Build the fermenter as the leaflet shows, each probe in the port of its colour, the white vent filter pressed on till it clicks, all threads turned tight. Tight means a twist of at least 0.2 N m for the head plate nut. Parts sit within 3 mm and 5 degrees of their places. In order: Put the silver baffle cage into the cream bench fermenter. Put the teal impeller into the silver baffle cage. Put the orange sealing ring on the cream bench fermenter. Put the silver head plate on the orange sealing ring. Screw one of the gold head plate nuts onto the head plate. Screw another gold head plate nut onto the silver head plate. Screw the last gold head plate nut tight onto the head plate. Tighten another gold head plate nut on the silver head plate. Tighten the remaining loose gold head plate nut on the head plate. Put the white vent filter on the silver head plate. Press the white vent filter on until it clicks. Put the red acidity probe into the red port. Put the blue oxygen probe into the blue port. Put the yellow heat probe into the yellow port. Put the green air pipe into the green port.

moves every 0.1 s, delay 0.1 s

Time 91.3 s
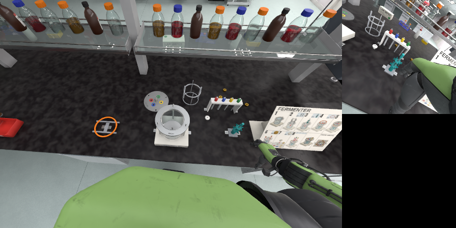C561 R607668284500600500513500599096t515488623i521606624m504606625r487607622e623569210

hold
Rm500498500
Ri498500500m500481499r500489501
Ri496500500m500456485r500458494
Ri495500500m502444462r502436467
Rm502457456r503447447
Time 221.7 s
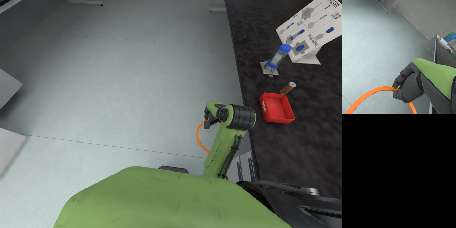C561 R544630316504600495492505600002t514536625i524552625m505555626r490543555e536633246

B497500503
B488500500
B475500499
B462500500
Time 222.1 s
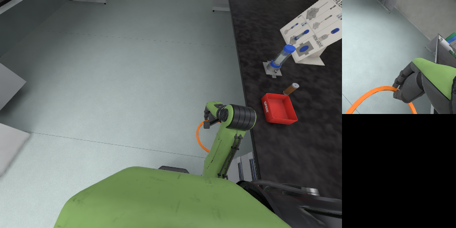C561 R544630315504600495492505600002t514536625i524552625m505555626r490543555e536633247

B450500500
B441500500
B435500500
B432500500
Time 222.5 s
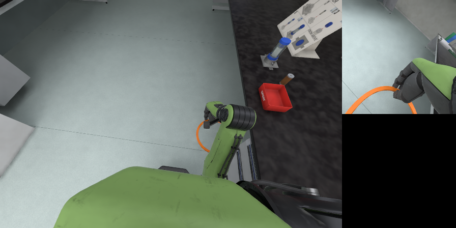C561 R544630316504600495492505600002t514536625i524552625m505555626r490543555e536633250

B433500500
B437500501
B444500501
B453500501
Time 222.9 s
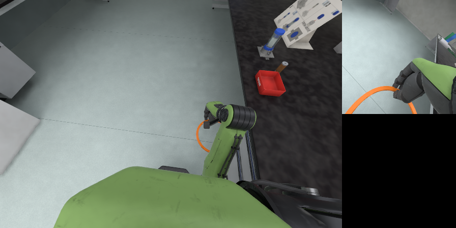C561 R544630316504600496492505600002t514536625i524552625m505555626r490543555e536633250

B464500500
B477500500
B490500499
B498500496
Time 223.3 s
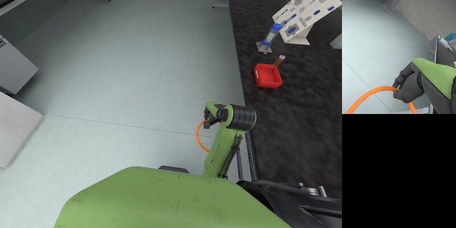C561 R544630316504600496492504600002t514536625i524552625m505555626r490543555e536633248

B501500490
B501500482
B500500475
B500500468
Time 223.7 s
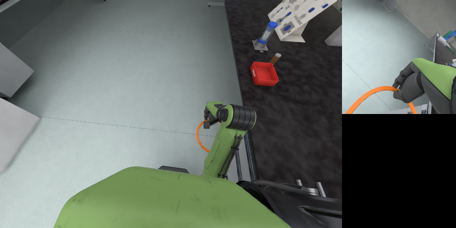C561 R544630316504600495492505600002t514536625i524552625m505555626r490543555e536633247

R501500499 B500500461
R501500500500501500500 B500500454
B500500448
B500500442
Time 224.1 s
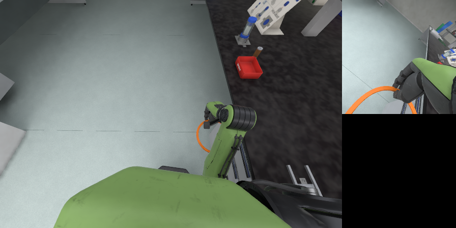C561 R544630316504600495493505600002t514536625i524552625m505555626r490543555e536633247

B500500436
B500500431
Rt505519493i496487494m500493496 B500500426
B500500423
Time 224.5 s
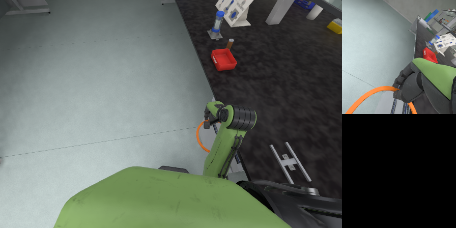C561 R544630316504600496493505600002t514536625i524552625m505555626r490543555e536633247

R501500499 B500500419
B500500416
Rm500495498 B500500414
B500500412
